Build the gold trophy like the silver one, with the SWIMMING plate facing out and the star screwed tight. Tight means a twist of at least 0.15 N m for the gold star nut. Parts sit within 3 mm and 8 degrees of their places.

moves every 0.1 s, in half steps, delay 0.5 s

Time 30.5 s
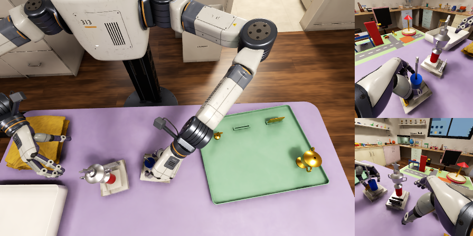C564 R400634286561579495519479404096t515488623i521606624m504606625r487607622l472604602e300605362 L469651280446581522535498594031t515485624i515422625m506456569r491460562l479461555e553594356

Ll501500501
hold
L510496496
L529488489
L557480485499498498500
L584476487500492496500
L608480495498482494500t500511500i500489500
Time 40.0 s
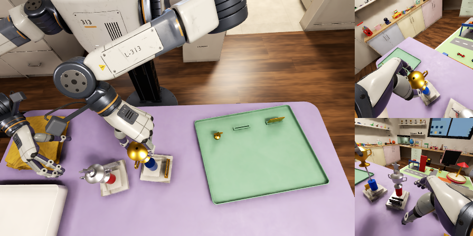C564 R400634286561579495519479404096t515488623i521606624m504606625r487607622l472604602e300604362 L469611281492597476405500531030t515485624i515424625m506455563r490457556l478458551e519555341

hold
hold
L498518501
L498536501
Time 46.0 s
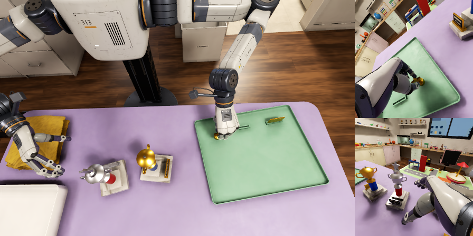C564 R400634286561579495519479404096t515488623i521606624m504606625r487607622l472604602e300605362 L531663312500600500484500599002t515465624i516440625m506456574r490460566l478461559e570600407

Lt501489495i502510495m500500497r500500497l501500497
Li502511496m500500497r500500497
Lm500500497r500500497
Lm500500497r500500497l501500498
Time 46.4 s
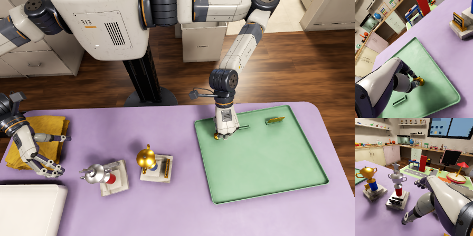C564 R400634286561579495519479404096t515488623i521606624m504606625r487607622l472604602e300605362 L532663311500600500484500599000t515462625i516444626m506456574r490460566l478461559e570600406

Lm500500497r500500497l501500498
Lm500500497r500500497l500500498
Lm500500497r500500497l500500498
hold
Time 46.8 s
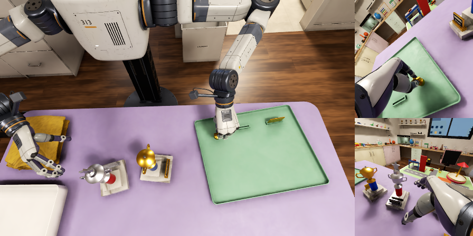C564 R400634286561579495519479404096t515488623i521606624m504606625r487607622l472604602e300605362 L532663311500600500484500599000t515461624i516445625m506456572r490460563l479461557e570600407

R504502510499498503500 L500490500m500500497r500499498l500499498
R510508527498496508500 L498470501
R522514550495492515500 L492446495
R533520569492490521500 L480428491501504502500m500499498r499499499l500499499
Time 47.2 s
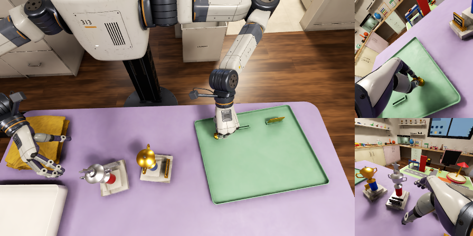C564 R400634286561579495519479404096t515488623i521606624m504606625r487607622l472604602e300605362 L532663311500600500484500599000t515461624i517445625m506456568r490460560l479461555e570600407

R550528582489484528500 L458420479501510502500
R568538587487480535500 L431424466500516500500
R591546579484478541500 L407428455500520500500r500499499l500499499
R608550561480476546500e596516391 L396434448500522500500
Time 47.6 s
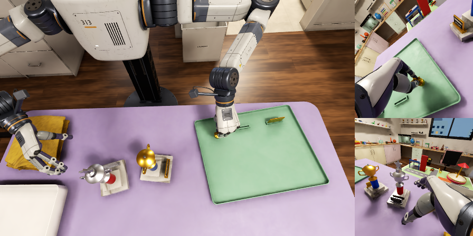C564 R401635289558581495521479404096t515488623i521606624m504606625r487607622l472604602e300605362 L531659311500600500484500599000t515461624i517445625m507456565r491459558l479460552e570600407

R620550532477476546500e630512377 L394434446501522502500
R624546504475476542500 L394434446501522502500
R615540483478480536500 L393434447500522500500
R599534472482484528500 L390434447498524501500
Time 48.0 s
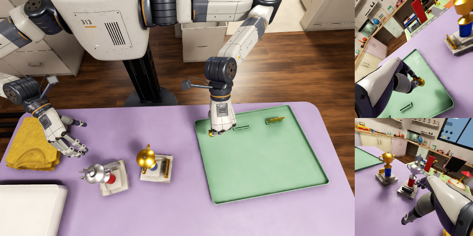C564 R411641305542591494535478409096t515488623i521606624m504606625r487607622l472604602e302606359 L522645307500600500492500600000t515461624i517445625m507455563r490459557l478459552e570597401

R573526470487488520500 L394436449498522501500
R554518473490492514500 L397436450499522503500e439444420
R535510480492494510500 L404442454500520500500e440450429
L418452460500518500500e445464440
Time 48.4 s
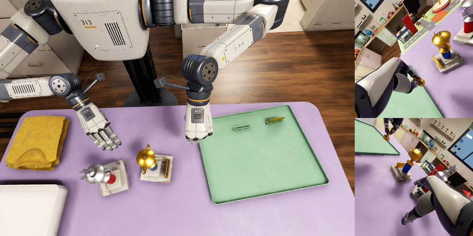C564 R430650310518597486553478418096t515488623i521606624m504606625r487607622l472604602e324609338 L504633298500600501504499600000t515461624i517445625m507455563r490458556l478458551e565585381

R505502497 L435468468498514501500e454476454
R500500500 L452486476498510501500
L470498486498506501500
L487502494
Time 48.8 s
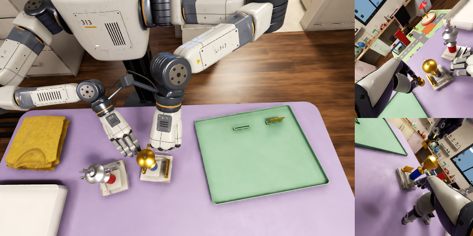C564 R447656303504597476564480426096t515488623i521606624m504606625r487607622l472604602e344609327 L481619287499600501521500598000t515461624i517445625m507455563r490458556l478458551e555574363

hold
hold
hold
hold
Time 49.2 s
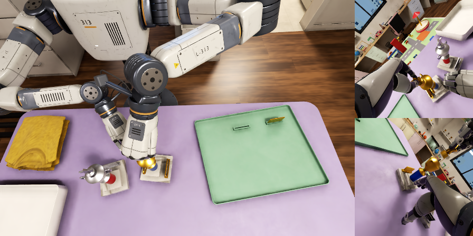C564 R448656302502597475565480427096t515488623i521606624m504606625r487607622l472604602e347609326 L469614281500600500530500595000t515461624i517445625m507455563r490458556l478458551e545568353

hold
Lt502490497r500499500
hold
R497500499
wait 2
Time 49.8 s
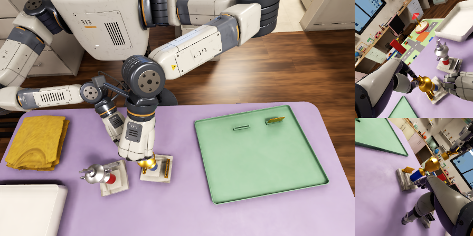C564 R448656303503597475565480427096t515488623i521606624m504606625r487607622l472604602e347609326 L468614281499600500530500595000t515461624i517445625m507455563r490458556l478458551e544568352

hold
hold
L502504499496496500500
L503506501494492502500
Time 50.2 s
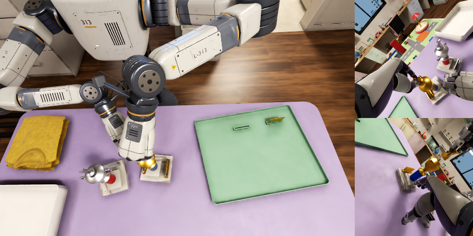C564 R447656302503597475565480427096t515488623i521606624m504606625r487607622l472604602e347609326 L468614281499600500530500595000t515461624i517445625m507455563r490457556l478458551e544568352

L503508501494492502500
L501510502
L500512500
L500512500
L500510500
L500508500
